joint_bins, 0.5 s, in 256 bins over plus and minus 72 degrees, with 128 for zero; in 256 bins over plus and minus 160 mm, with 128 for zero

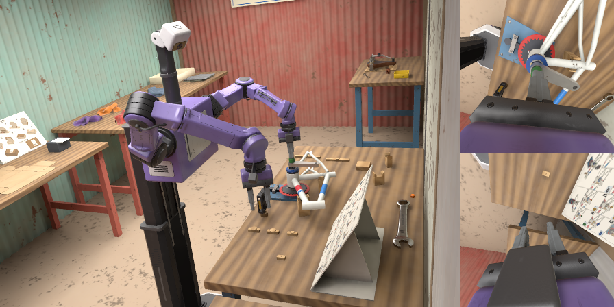R joints 152 39 19 111 -31 -71 -64, 468 -282 283, 1 0 -100, 90 43 1, 39. L joints 127 82 45 126 -63 -95 -4, 396 331 198, 1 1 -100, 96 26 2, 0. Torso joints 829. Base. Camera 931 -1422 933, -40 84 -35, 92 38 -13

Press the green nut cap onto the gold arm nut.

130 129 127 129 127 128 128 107 132 130 129 130 133 121 131 0 128 128 128 128
